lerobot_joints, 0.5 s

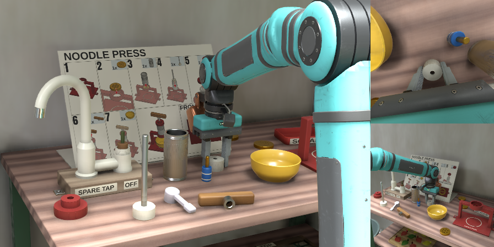R joints 29 10 101 0 69 -12, 659 -327 17, 0 0 -100, 30 96 0, 42. Camera -227 665 515, 68 -68 -29, -70 -72 4
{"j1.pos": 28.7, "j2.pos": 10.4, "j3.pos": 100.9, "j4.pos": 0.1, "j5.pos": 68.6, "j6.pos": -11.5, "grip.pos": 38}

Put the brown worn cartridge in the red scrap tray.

{"j1.pos": 28.7, "j2.pos": 10.5, "j3.pos": 100.9, "j4.pos": 0.1, "j5.pos": 68.6, "j6.pos": -11.6, "grip.pos": 58}
